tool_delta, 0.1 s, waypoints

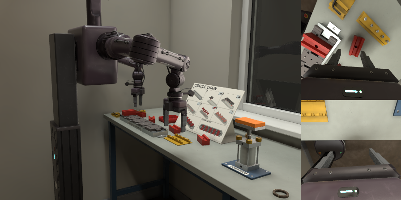R 106 333 1217, -1 100 0, 55 0 -83, 110. L -88 380 1968, -1 100 0, 47 0 88, 60. Base. Camera 471, 0 17 98, 100 0 0

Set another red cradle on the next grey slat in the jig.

R500500500500501499500 L499517520500500519500 B500500500
